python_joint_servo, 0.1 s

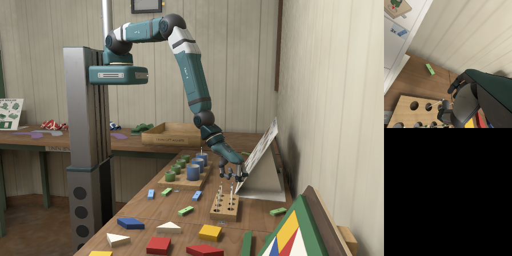R joints 35 79 82 -18 0, 562 -338 105, 0 0 -100, 82 -58 0, 10, tips 17 29 106, 18 65 107, 6 43 74. Torso joints 977. Base. Camera 534 -1296 456, -11 98 -17, 99 11 0
arm.servo_j([0.617, 1.387, 1.425, -0.318, 0.000])
arm.gripper.move(0.010)
arm.move_thumb(0.017, 0.029, 0.106)
arm.move_index(0.018, 0.065, 0.107)
arm.move_middle(0.006, 0.043, 0.074)
torso.move(0.977)
base.move(0.000, 0.000, 0.000)

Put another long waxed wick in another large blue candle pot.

arm.servo_j([0.618, 1.444, 1.371, -0.322, -0.001])
arm.gripper.move(0.004)
arm.move_thumb(0.018, 0.032, 0.105)
arm.move_index(0.019, 0.062, 0.106)
arm.move_middle(0.005, 0.043, 0.074)
